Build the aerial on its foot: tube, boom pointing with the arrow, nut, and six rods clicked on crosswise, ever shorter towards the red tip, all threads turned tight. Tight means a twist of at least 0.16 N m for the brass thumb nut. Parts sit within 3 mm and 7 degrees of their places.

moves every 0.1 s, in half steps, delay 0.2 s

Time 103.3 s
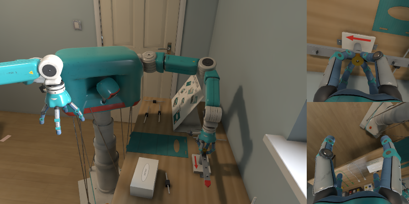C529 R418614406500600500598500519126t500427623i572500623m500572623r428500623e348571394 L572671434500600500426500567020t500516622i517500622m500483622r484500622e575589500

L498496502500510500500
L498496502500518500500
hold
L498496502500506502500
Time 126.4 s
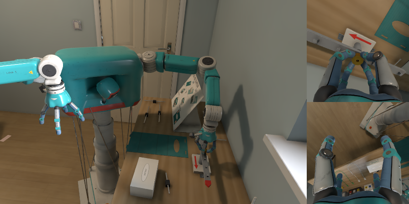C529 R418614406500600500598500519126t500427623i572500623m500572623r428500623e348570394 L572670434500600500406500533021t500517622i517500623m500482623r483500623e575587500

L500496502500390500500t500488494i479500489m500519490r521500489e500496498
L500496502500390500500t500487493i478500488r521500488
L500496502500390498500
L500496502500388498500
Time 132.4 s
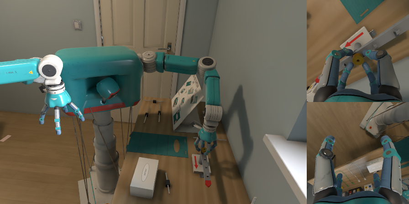C529 R418614406500600500598500519126t500427623i572500623m500572623r428500623e348570394 L572670434500600500497500600036t500525623i525500623m500475623r475500623e575588500

L500496502500486500500t500495500i495500500
L500498502500480500500t500495500i494500500m500504500r505500500
L500498502500458498500t500496500i494500500m500504500r505500500
L498498502500432498500t500495500i494500499m500504500r505500500
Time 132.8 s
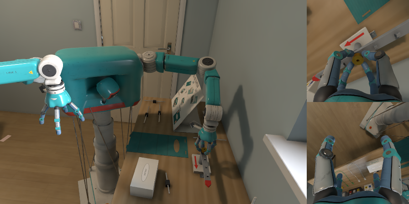C529 R418614406500600500598500519126t500427623i572500623m500572623r428500623e348570394 L572670434500600500489500599029t500521623i520500623m500478623r479500623e575588500

L498496500500410500500t500501500i499500499m500502500r501500500e500494500
L500498500500396500500t500495498i490500496m500508497r509500496
L500498500500390498500t500490494i483500491m500515492r517500491
L500498502500388498500t500489495m500514493
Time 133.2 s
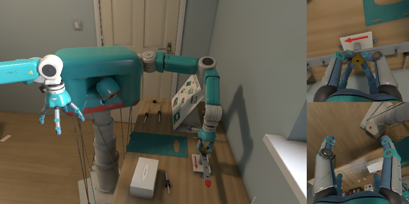C529 R418614406500600500598500519126t500427623i572500623m500572623r428500623e348570394 L572670434500600500444500583024t500518624i518500624m500480623r481500624e575588500

L500496502500388500500e502494500
L500496502500388500500
L500496502500390498500
L500496502500390498500
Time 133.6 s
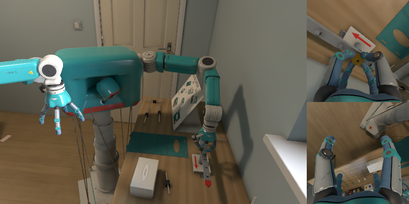C529 R418614406500600500598500519126t500427623i572500623m500572623r428500623e348570394 L572670434500600500401500514021t500516623i517500623m500482622r483500623e575587500

L500496502500390500500t500490495i483500491m500514493r516500492
Re500500500 L499496504500388500500t500491495i484500492m500513493r515500492e500492498
L499496504500388498500
L499496504500388498500t500489495i482500491m500515493r517500492
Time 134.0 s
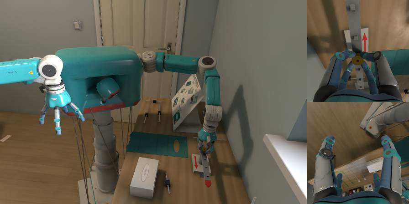C529 R418615406500600500598500519126t500427623i572500623m500572623r428500623e348570394 L572670434500600500424500435021t500517623i517500623m500482622r483500623e575587500

L499496504500390500500t500488494i480500489m500517491r519500490
L499496504500390500500t500486493i478500488m500519490r521500489
L497496504502388500500
L497496504502388500500e497492493
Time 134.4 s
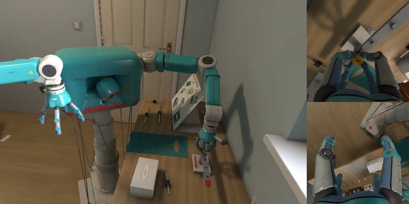C529 R418615406500600500598500519126t500427623i572500623m500572623r428500623e348570394 L572670434500600500498500400021t500517623i517500623m500482622r483500623e575586500

L497496504500388498500m500518490
L497496504500388498500
L498494502500390500500
L498496502500390500500
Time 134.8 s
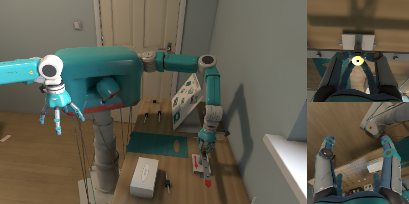C529 R418615406500600500598500519126t500427623i572500623m500572623r428500623e348570394 L572670434500600500573500432021t500516622i517500623m500482622r483500623e575585499

L498496502500390500500
L498494502500388500500t500491495i484501492m500512494r515501492
L498494502500388500500t500490495m500513494r516501492e498492498
L498496502500390500500t500491495i484501492m500512494r515501492
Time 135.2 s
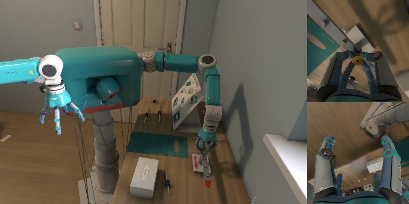C529 R418614406500600500598500519126t500427623i572500623m500572623r428500623e348570394 L572670434500600500600500509021t500516622i517500623m500482622r483500623e575585499

L498494502500390500500i484501492r515501492
L498494502500396500500t500490495m500514493r516501491
L498496500500434500500t500489494i481501490m500516492r518501490
Lt500490496i483501492m500514494r516501492
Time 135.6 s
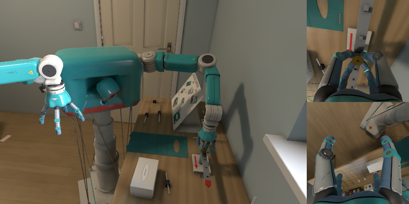C529 R418614406500600500598500519126t500427623i572500623m500572623r428500623e348571394 L572670434500600500560500580021t500517622i517500623m500482622r482500623e575584499

Lt500491496i484501492m500513494r515501493
L500496502500500500500i484501492r515501493
L500494502t500489495i482501491m500515493r517501492
L500492502t500491495i484501492m500513494r515501492
L500490500i484501492r515501492
Lt500490495i483501492m500514493r516501492
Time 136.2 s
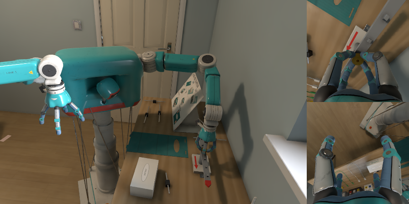C529 R418615406500600500598500519126t500427623i572500623m500572623r428500623e348571394 L572670434500600500534500594021t500517623i517500623m500482623r482500623e575584499

Lt500489495i481501490m500516492r518501491
Lt500487493i479501488m500518490r520501489
Li478501487m500519489r521501488
Li478501488m500519490r521501489
L498494502t500487493i478501488r521501489
L498496502
Li478501487r521501488
hold
Li478501488r521501488
Li478501488r521501488
Lt500490495i483501492m500514493r516501492
L500496502500506500500t500496499i494500498m500505498r506500498
L500496502500518500500t500501500i501500500m500499500r499500500
L498496502500548500500t500502500i502500500m500498500r498500500
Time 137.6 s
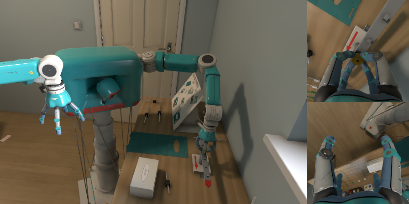C529 R418614406500600500598500519126t500427623i572500623m500572623r428500623e348571394 L572670434500600500534500594021t500517623i517500623m500482622r483500623e575584499

L498498502500580500500t500503499i503500499m500497499r497500499e499498496
L500498502500600500500t500504500i504500500m500496500r496500500
L500498502500608500500t500506500i506500500m500495501r495500500
L500498502500610502500t500504500i505500500
